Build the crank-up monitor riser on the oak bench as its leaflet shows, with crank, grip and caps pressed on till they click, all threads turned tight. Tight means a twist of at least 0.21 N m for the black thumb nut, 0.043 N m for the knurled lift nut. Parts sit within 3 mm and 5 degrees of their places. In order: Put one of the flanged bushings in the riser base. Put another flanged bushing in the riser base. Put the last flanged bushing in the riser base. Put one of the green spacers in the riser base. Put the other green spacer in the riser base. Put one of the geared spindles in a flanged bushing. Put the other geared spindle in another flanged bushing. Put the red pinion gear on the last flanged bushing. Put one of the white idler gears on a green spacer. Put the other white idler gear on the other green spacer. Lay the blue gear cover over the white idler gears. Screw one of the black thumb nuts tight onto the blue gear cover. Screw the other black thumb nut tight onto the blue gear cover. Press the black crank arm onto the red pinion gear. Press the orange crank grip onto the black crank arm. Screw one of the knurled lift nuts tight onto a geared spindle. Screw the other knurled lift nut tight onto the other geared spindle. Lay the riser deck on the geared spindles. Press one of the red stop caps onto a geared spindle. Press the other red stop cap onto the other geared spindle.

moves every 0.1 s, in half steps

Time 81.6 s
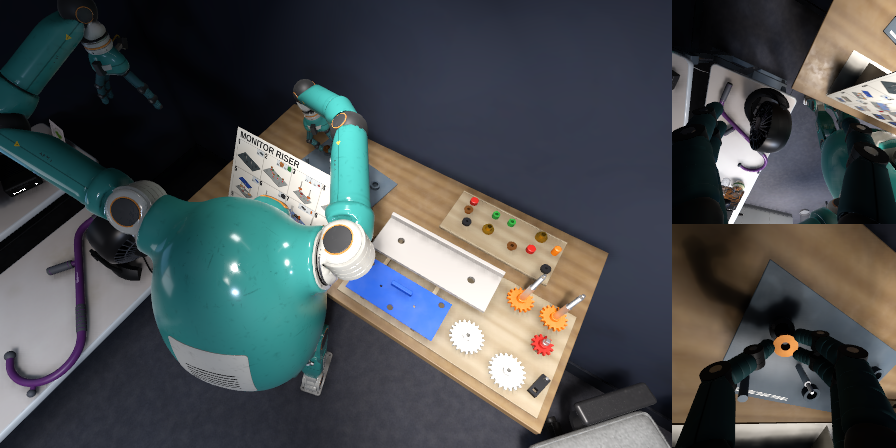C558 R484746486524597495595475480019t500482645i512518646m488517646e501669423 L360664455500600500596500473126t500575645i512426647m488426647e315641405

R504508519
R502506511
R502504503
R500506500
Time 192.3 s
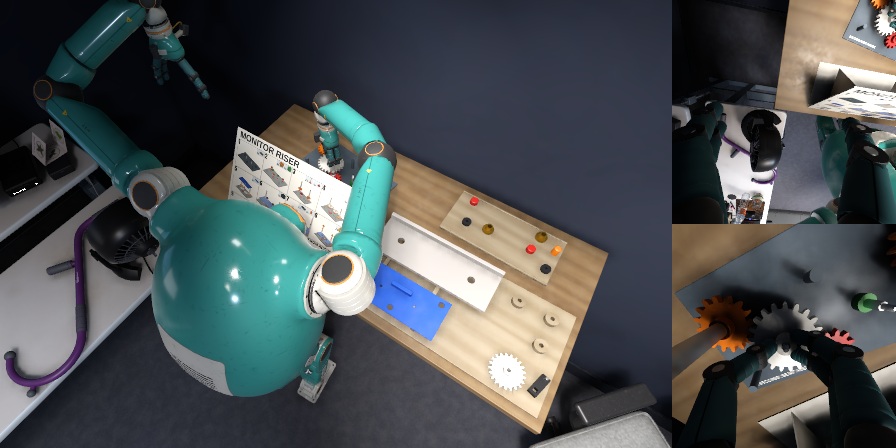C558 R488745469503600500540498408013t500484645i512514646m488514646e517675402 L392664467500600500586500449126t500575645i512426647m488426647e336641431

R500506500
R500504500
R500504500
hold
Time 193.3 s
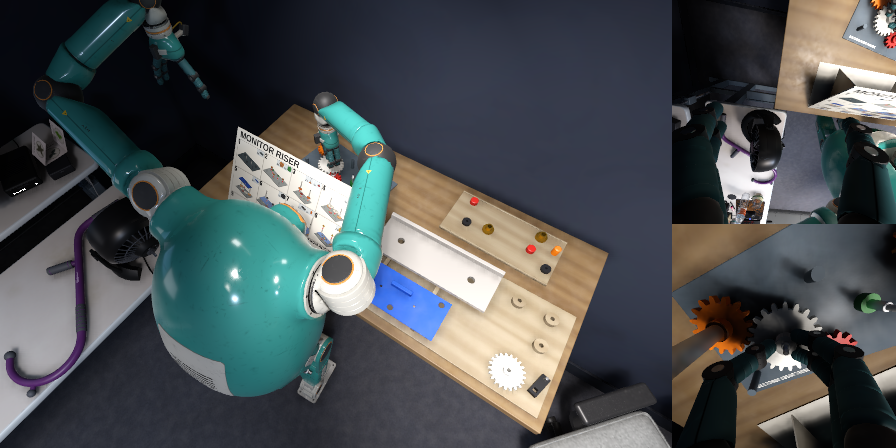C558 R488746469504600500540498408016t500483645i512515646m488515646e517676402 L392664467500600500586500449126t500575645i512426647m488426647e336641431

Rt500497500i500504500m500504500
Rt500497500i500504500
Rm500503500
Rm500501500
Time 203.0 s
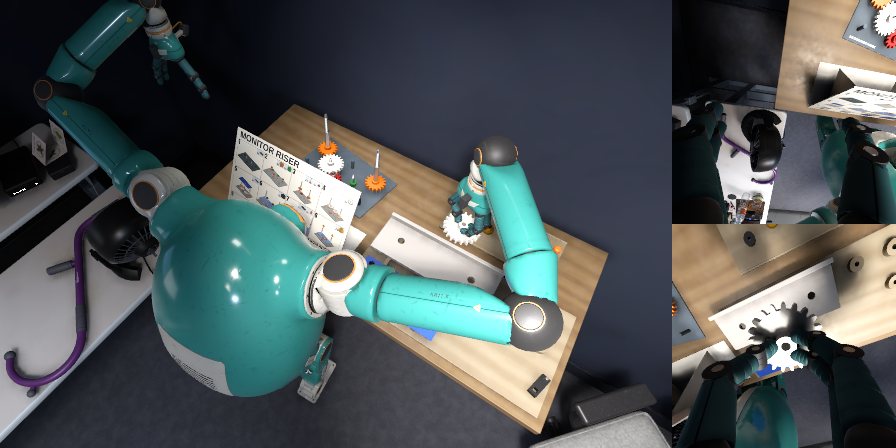C558 R565692370500600500554500416013t500485644i512515646m488514645e566649297 L392664467500600500586500449126t500575645i512426647m488426647e336641431

R446456581500496500500e524488596
R443460581500496500500e515484599
R440460584501496501500e508484600
R442468583500496503500e501486605
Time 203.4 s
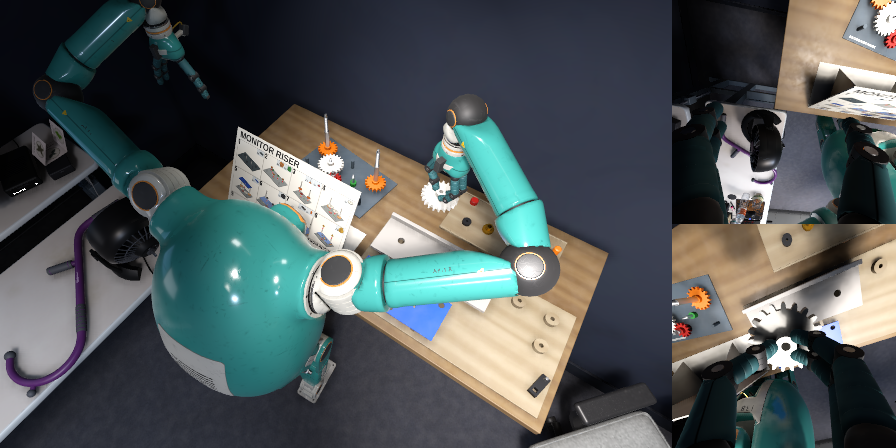C558 R553683388500600500557500418013t500485644i512515646m488514645e570646319 L392664467500600500586500449126t500575645i512426647m488426647e336641431

R440468584500496500500e491480603
R437474584500494500500e483480606
R436478586
R436488586501496501500
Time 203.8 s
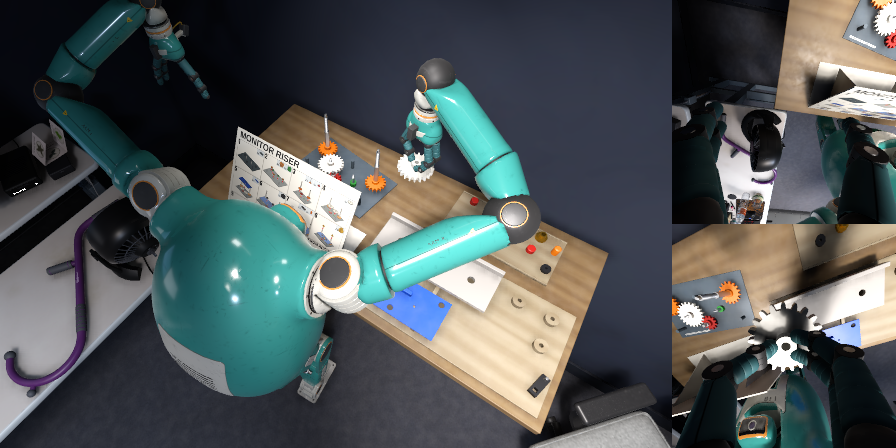C558 R540677406500600499559499419013t500485644i512515646m488514645e567642341 L392664467500600500586500449126t500575645i512426647m488426647e336641431

R435492587503496500500
R436504586500496500500t500514495i500488496m500489496
R435516584500496500500
R437530581501496501500
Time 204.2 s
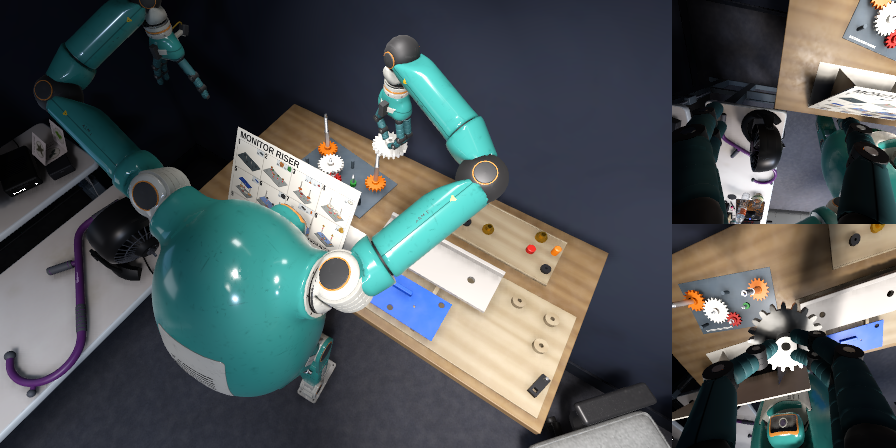C558 R526678425500600499562499421012t500485645i512515646m488514646e559642362 L392664467500600500586500449126t500575645i512426647m488426647e336641431

R440542576503496500500
R446560570501496499500
R453574560500496500500
R460586550
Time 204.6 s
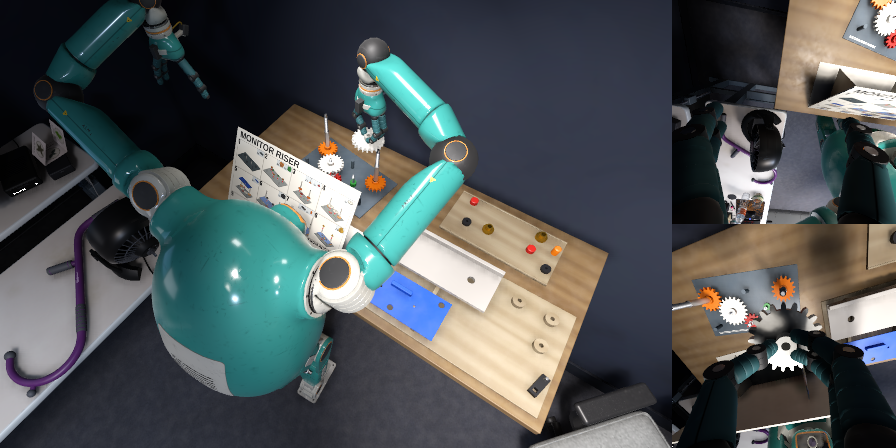C558 R515688439500600499564499423012t500485645i512514646m488514646e550647377 L392664467500600500586500449126t500575645i512426647m488426647e336641431

R467594540501498501500e481540534
R476598530
R480604523503498500500
R485608516
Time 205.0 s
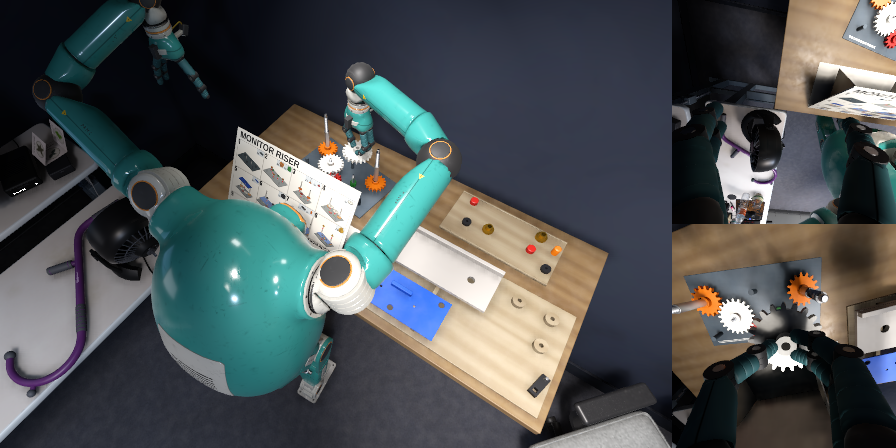C558 R508711448500600499565499424012t500485645i512514646m488514646e547657384 L392664467500600500586500449126t500575645i512426647m488426647e336641431

R490600510
R494582506
R497564503
R500542500
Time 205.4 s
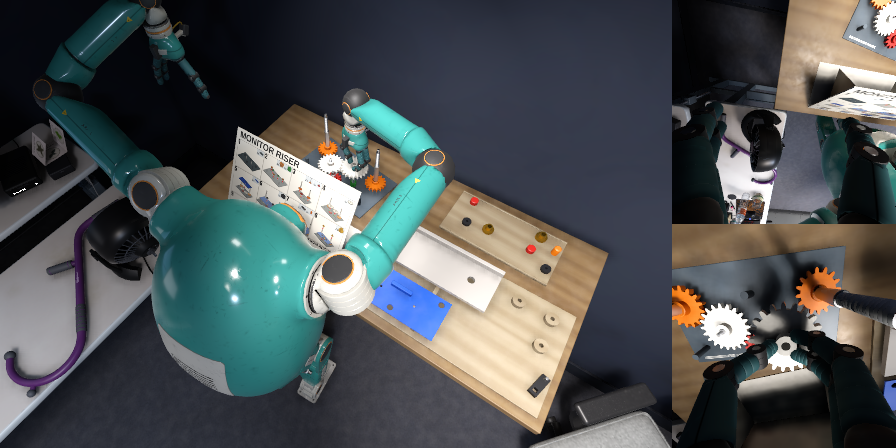C558 R507730450500600500565500424012t500485645i512514646m488514646e546667386 L392664467500600500586500449126t500575645i512426647m488426647e336641431

R500522500
hold
R500502500
hold
hold
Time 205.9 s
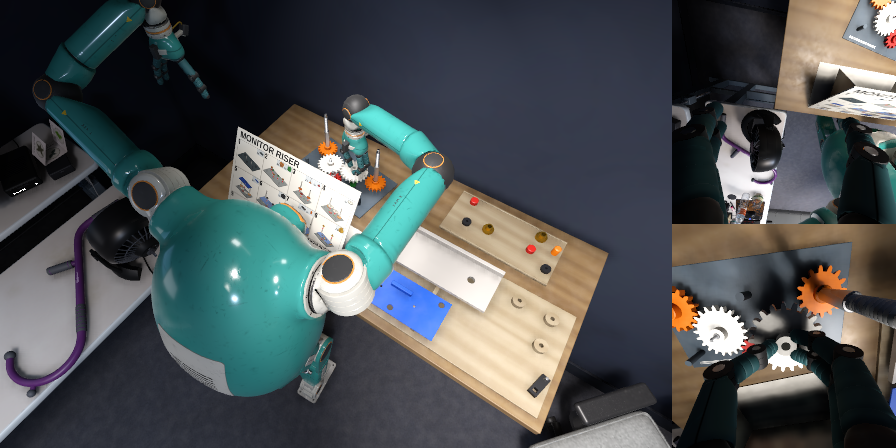C558 R507733449500600500565500424012t500485645i512514646m488514646e546668386 L392664467500600500586500449126t500575645i512426647m488426647e336641431

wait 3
R497510503500498497500
R494520503501498496500
R496522501501498496500
R499518501
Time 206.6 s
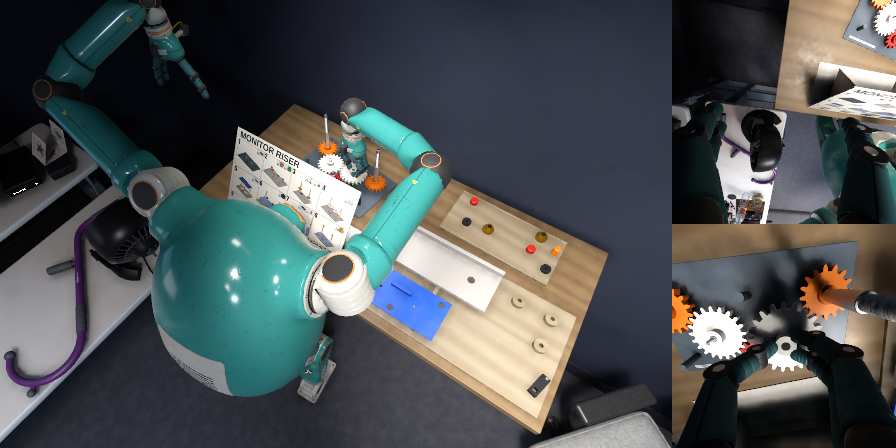C558 R506736450503600501566499425012t500485645i512514646m488514646e545670387 L392664467500600500586500449126t500575645i512426647m488426647e336641431

R500518500
R501518499
R500512500
hold
